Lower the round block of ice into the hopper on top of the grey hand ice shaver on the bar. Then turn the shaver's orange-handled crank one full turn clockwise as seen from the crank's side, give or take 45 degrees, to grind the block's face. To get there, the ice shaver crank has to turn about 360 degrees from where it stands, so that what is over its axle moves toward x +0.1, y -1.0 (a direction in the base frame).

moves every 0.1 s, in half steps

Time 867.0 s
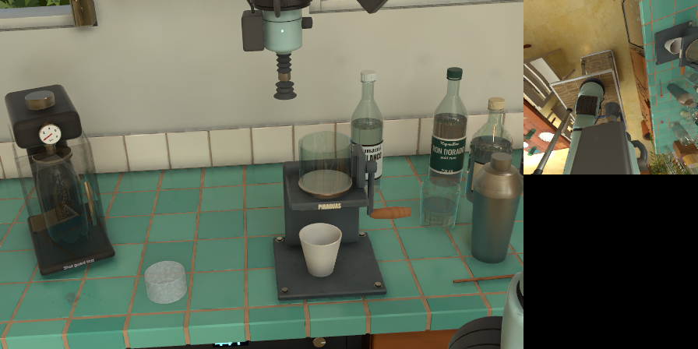C527 R508558411500600500504500600040e582521355

R502498498
R496508508500504500500
R487524521500508500500
R476542535500516500500
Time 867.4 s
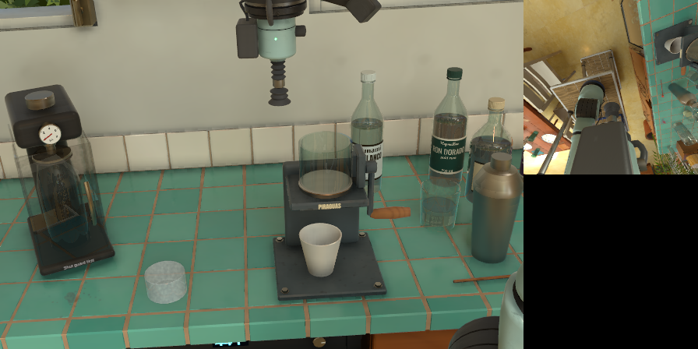C527 R505562415500600500509500600040e580521356

R466556548500524500500
R461566556500530500500
R461568558500534500500
R463564554502536502500
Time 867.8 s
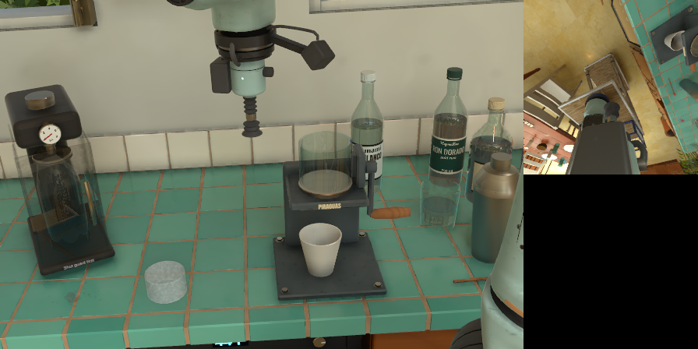C527 R497576427501600499532500595040e567518362

R463560550502538502500
R466556548502538500500
R468554546500536500500
R470552545500536502500
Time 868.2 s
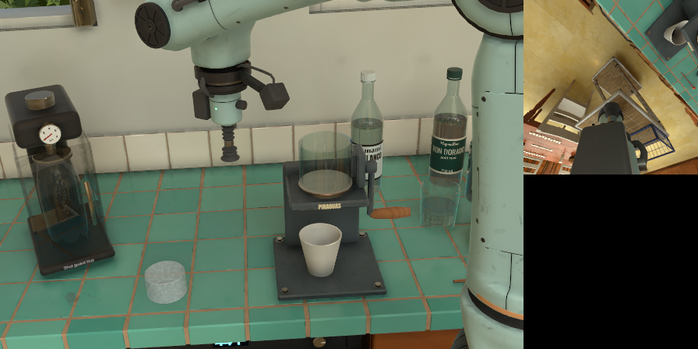C527 R489589438500600500557500582040e553518370

R470552543500538502500
R470550543502538500500
R472550543502536500500
R472548543500536500500
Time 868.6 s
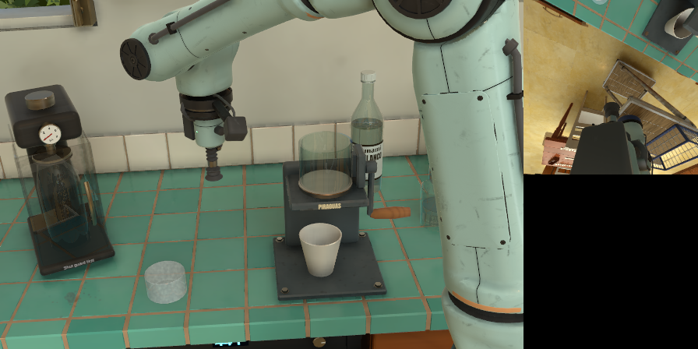C527 R482601448500600500578500562040e540521378

R472548543500538500500
R470550541500536502500
R470550541502536502500
R470550543502538500500
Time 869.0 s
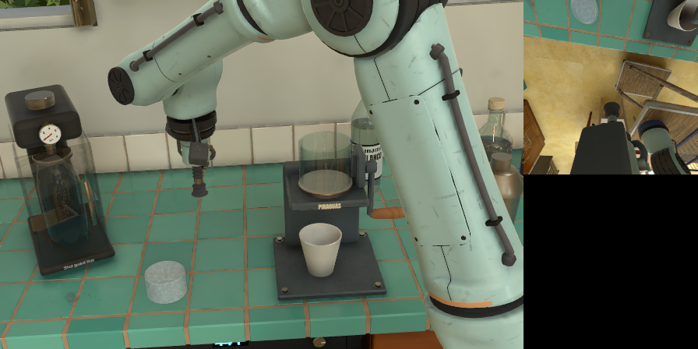C527 R475613458500600500593500537040e527525387

R470552545500538500500
R468554546500536500500
R468556548502536500500
R466558548502536502500
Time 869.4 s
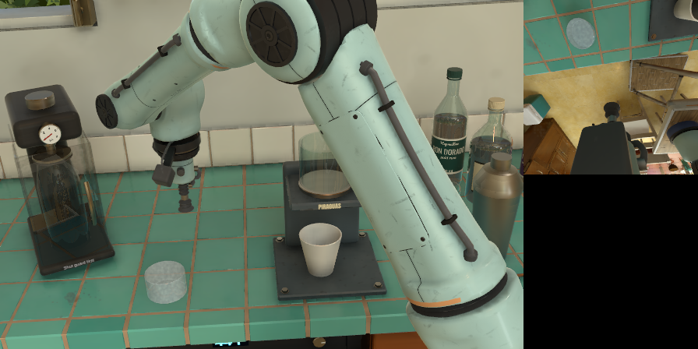C527 R467626469501600500600499510040e514533396

R461562552500536502500
R459568558500536500500
R459570560500532500500
R459568558502526502500
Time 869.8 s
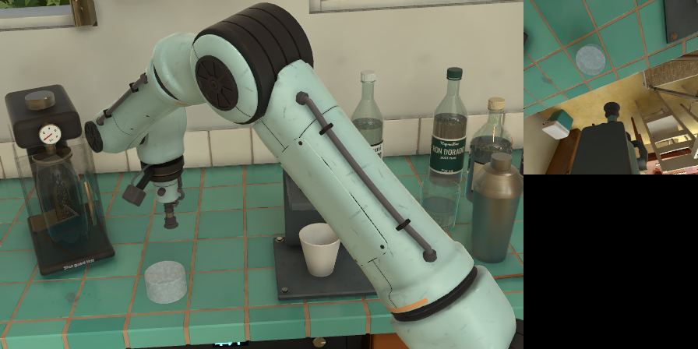C527 R457641482501600499599499484040e500547407

R461564554502516502500
R470554545
R478538533500502500500
R485524521
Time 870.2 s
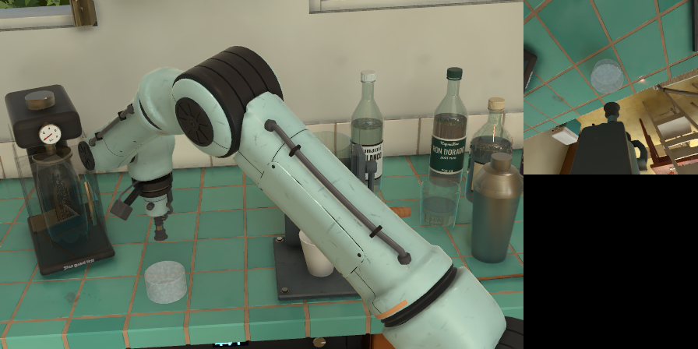C527 R451652491501600499598499479040e492561417

R491514514
R496508508
R498504504
R498502502
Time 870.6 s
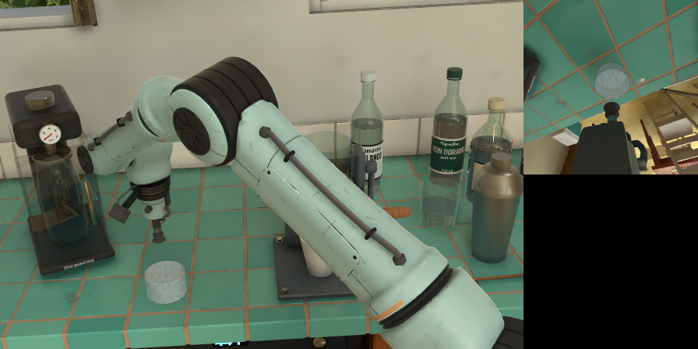C527 R449655493500600500598500479040e491565419

hold
hold
hold
hold
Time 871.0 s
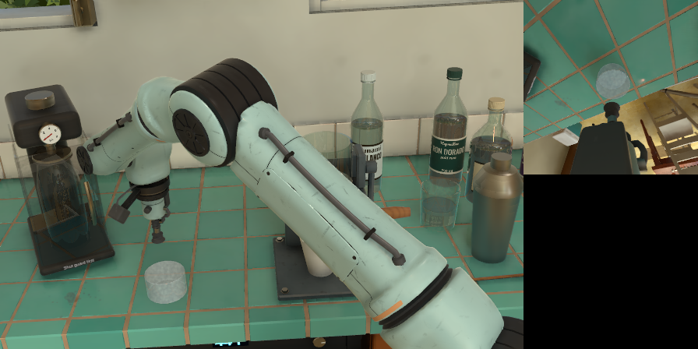C527 R449655493500600500598500479040e490565419

R504496496
R504492494
hold
hold
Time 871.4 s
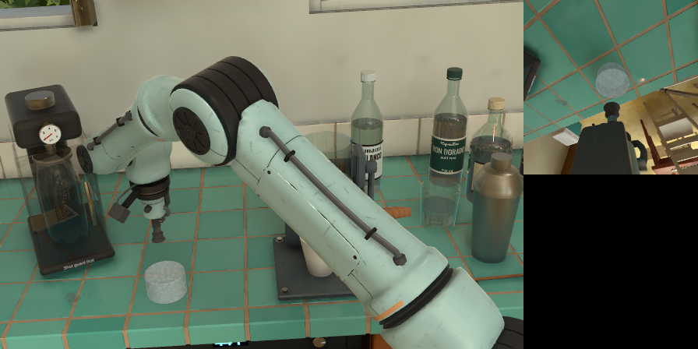C527 R449654493500600500598500479040e491564419

hold
R504518496
R506538494
R506550494
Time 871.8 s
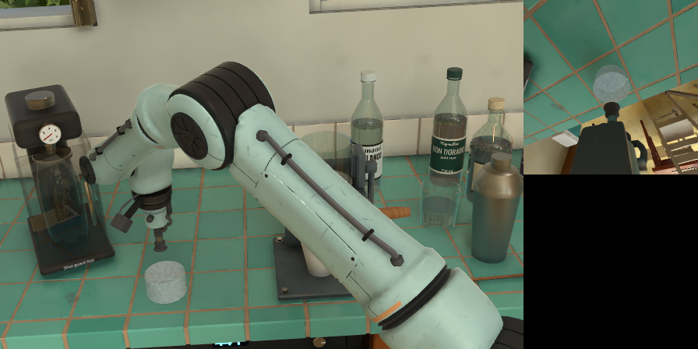C527 R450660493500600500598499479040e490566420

R506550494
R504542496
R502532496
R502522498
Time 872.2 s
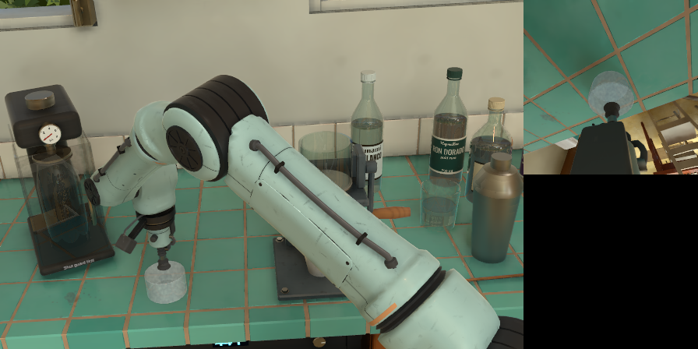C527 R450670492500600500598500479040e488571421

R502516498500500502460
R504510498
R502508498
hold
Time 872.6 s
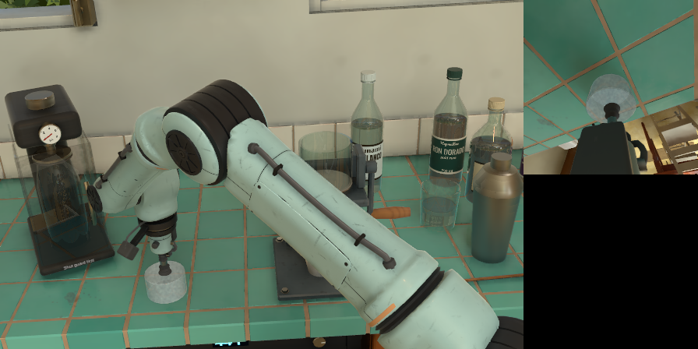C527 R450672492500600500598500479000e487572422

R502498498
hold
hold
hold
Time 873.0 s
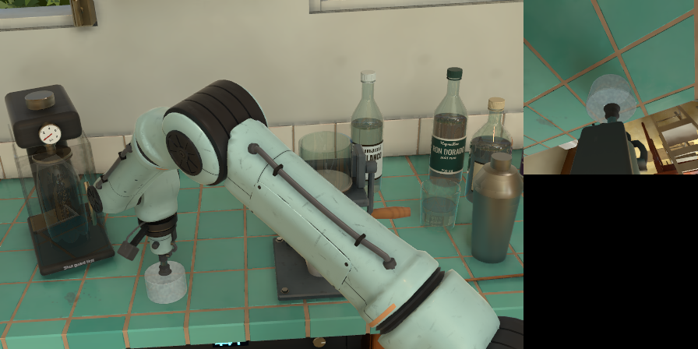C527 R450673492500600500598500479000e487572422

hold
hold
hold
hold
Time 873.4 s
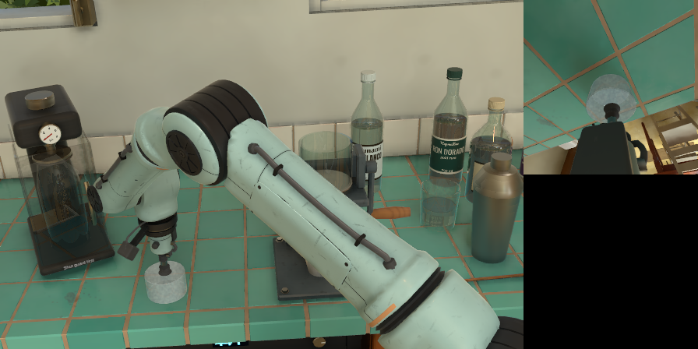C527 R450673492500600500598500479000e487572422

R502498500
hold
hold
R502480500
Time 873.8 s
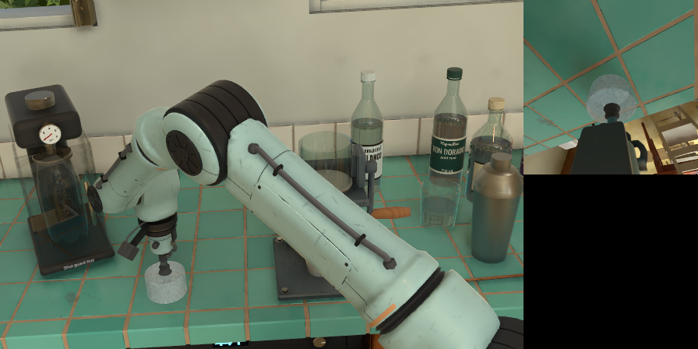C527 R450672492500600500598500479000e487572422

R504458500
R518434503
R536420506
R550410510
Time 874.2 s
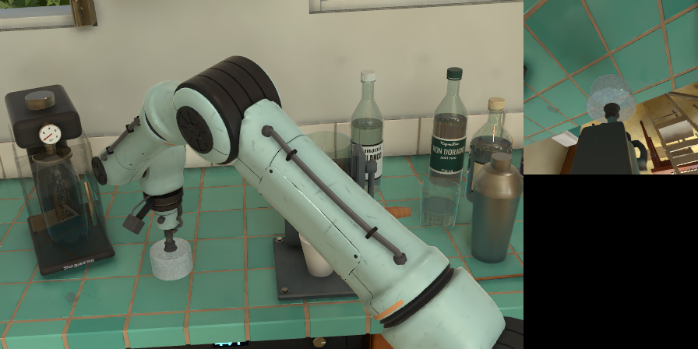C527 R455658493499600500598500479000e491565420

R560410511
R565410513
R565410513
R567412513
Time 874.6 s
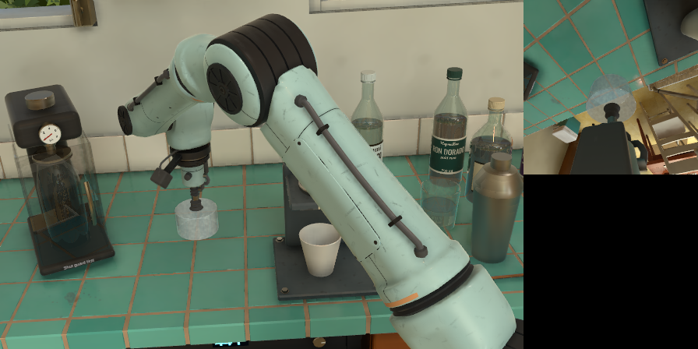C527 R469638496499600500598501479000e501553418

R567412513
R567412513
R565412513
R565412513
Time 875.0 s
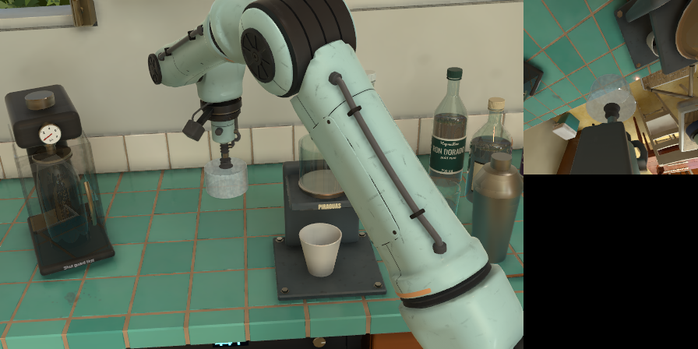C527 R484620500499600500598500479000e512544415

R566412511
R568414511
R569418513
R579428514
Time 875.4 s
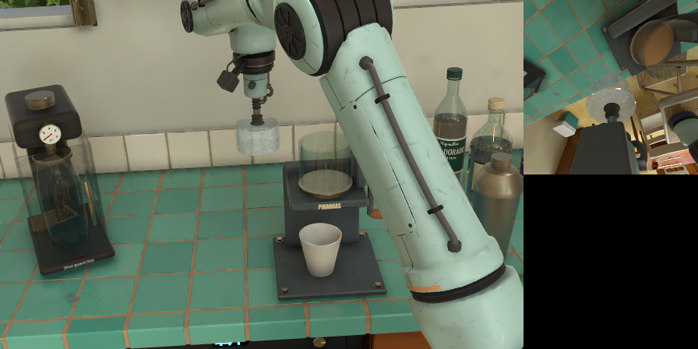C527 R499602502500600500598500479000e521538413

R585442514
R591472515
R591498517
R577510514
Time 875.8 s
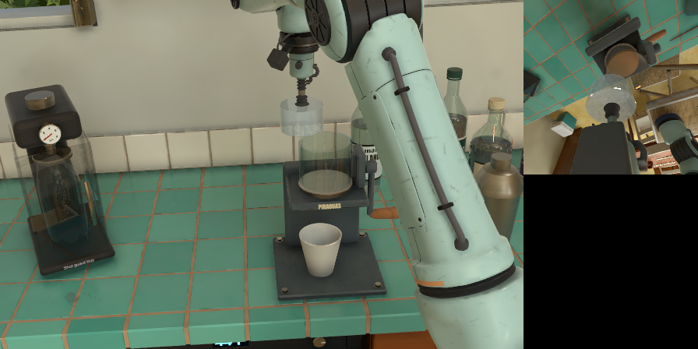C527 R519597506499600500598500479000e528535414

R558510511
R538506506
R524504503
R516500501
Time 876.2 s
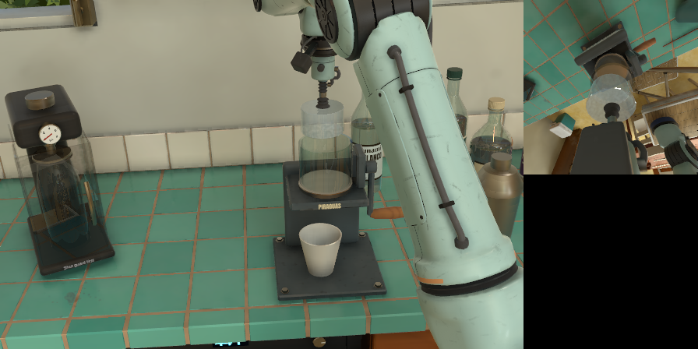C527 R526599507500600500598500479000e531535415

R512500501
hold
hold
hold
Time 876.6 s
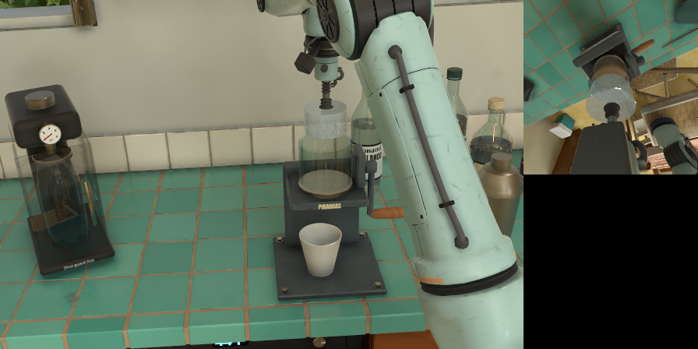C527 R527600508500600500598500479000e531535415

R502496498
R502500498
R500516496e504498500
R500534496e502500502
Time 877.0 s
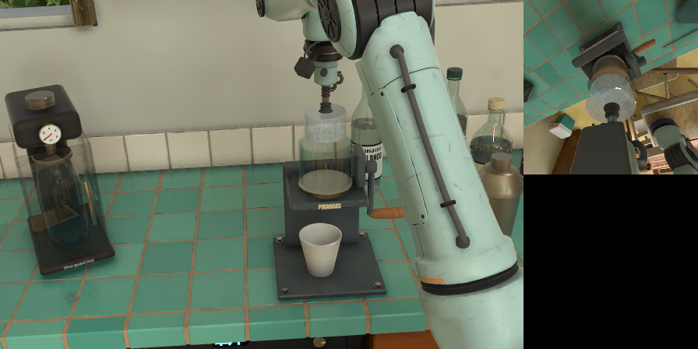C527 R527603507500600500598500479000e532535416

R502548496e496504506
R500556498e492508510
R500558498e491510512
R502554498
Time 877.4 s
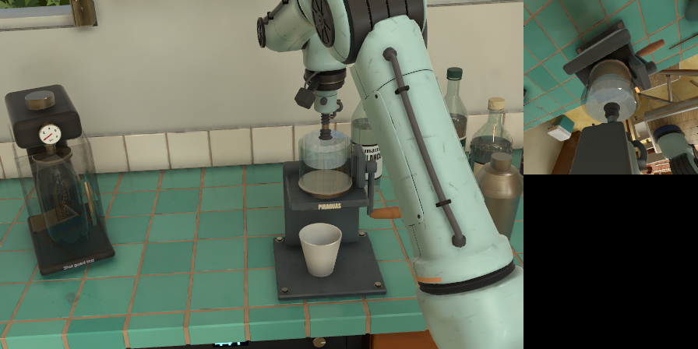C527 R527615507500600500598500479000e530537418

R502546498
R502536500
R502524498
R502516498
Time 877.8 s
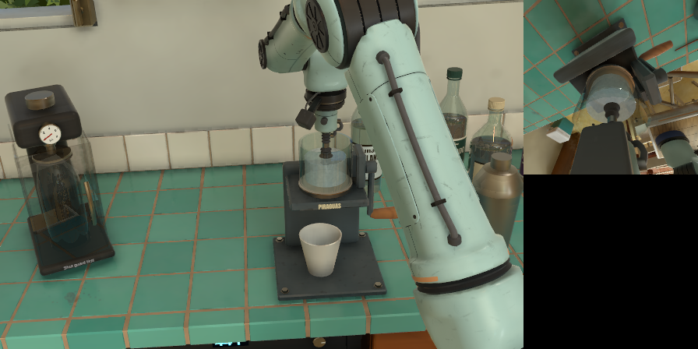C527 R527623507500600500598500479000e529539420

R502512498
R502508498502500500530
R502502498
R500502498
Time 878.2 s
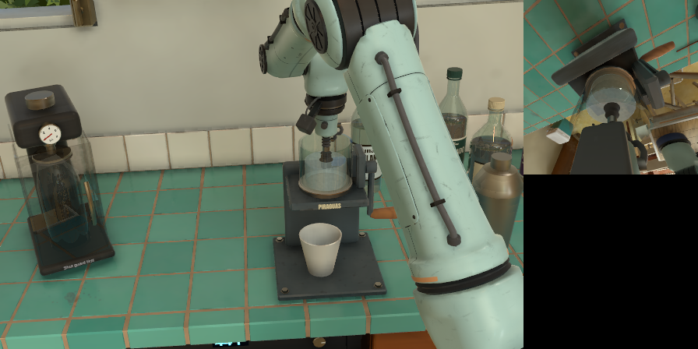C527 R527625507500600500598500479040e529539421

hold
hold
hold
R502472498
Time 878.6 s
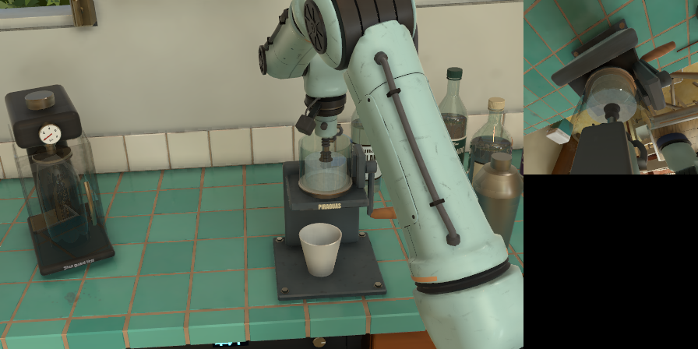C527 R527625507500600500598500479040e529539421

R504442500
R516422507500498500500
R531418518500494502500
R558438535502480508500
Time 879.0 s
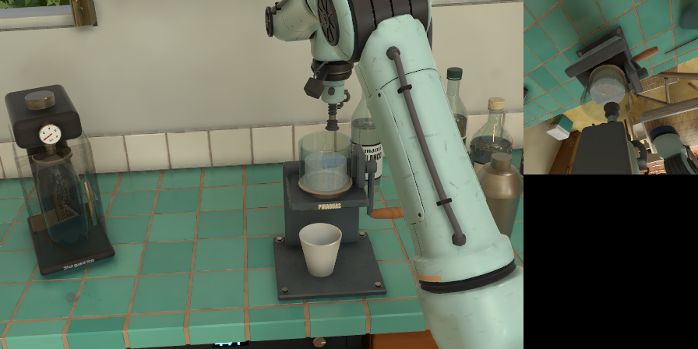C527 R531609511498600500599502483040e532537419

R580468544505466514500
R586510540507458520500
R579542530507452522500
R565564519507450522500
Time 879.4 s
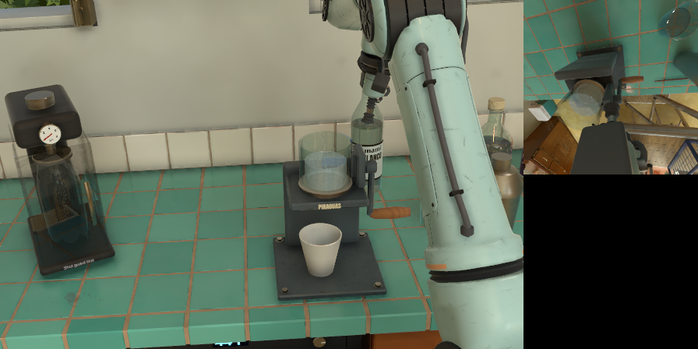C527 R549613519483599502597517517040e544540427

R552574509507448522500
R542580500507448522500
R538584498507448522500
R534590494507450522500
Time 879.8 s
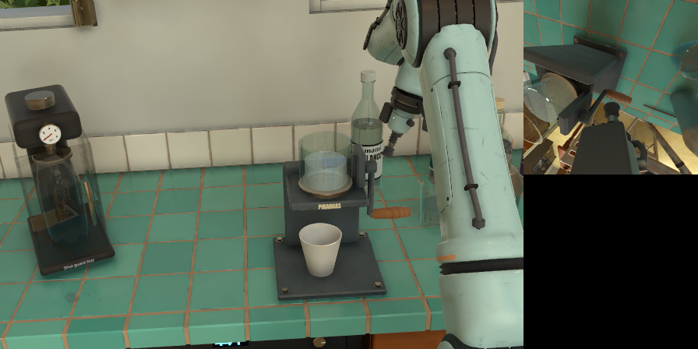C527 R557630520468595497582529549040e556546437

R531596489507452522500
R525598487507460518500
R521594485505470512500
R515578483502482506500
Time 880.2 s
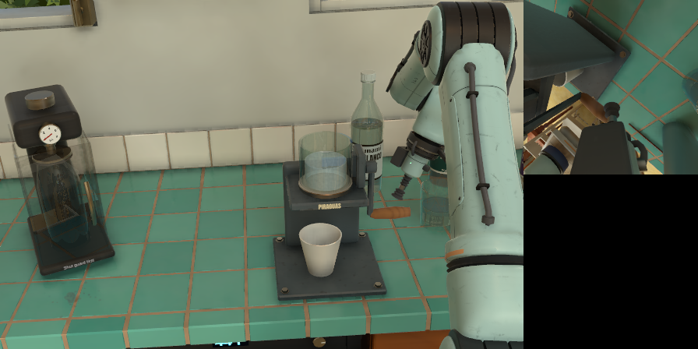C527 R562654517457590489558536573040e566556446

R509560482
R503540482
R503524486
R500514490
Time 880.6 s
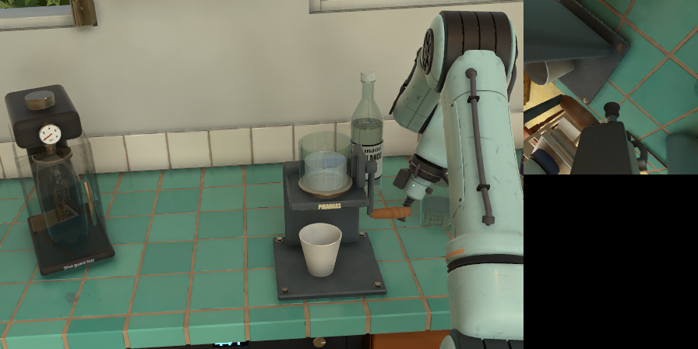C527 R563662514457590489557537574040e567560448

R500508494
hold
hold
hold
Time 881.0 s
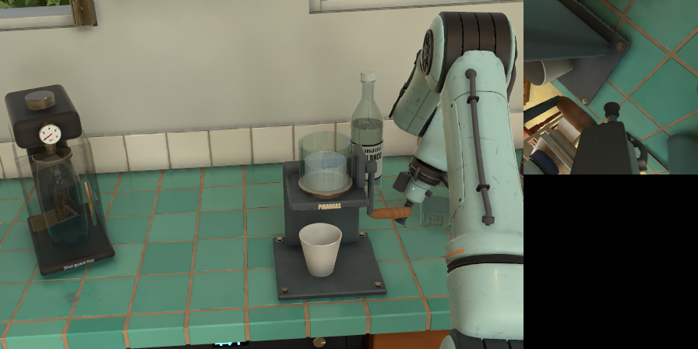C527 R563663514457590489557537574040e567560449

R499496486500502500500
R497496474498506500500
R500496466494514500500
R502496458486526501500
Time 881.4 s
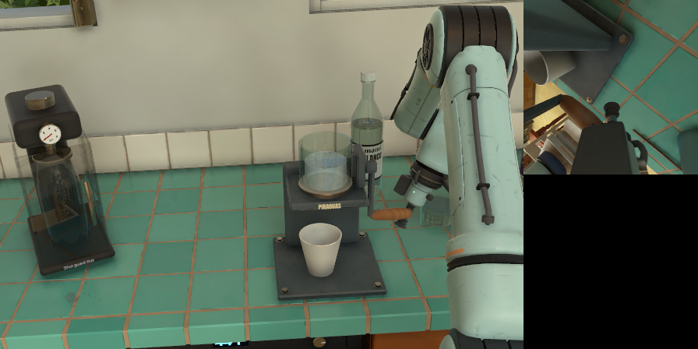C527 R563663509456589489563539567040e567558447

R505490444480538503500
R503484432476546505500
R502472428471552515500
R498460428469554524500
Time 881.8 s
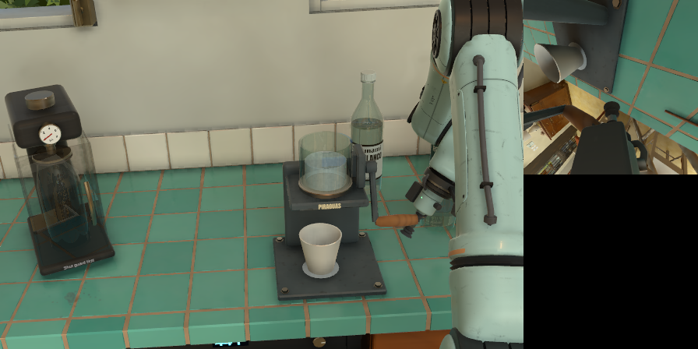C527 R563660498448584488576553538040e568552442

R495452436466550532500
R493444444464546542500
R490438453462540546500
R488432461460536548500
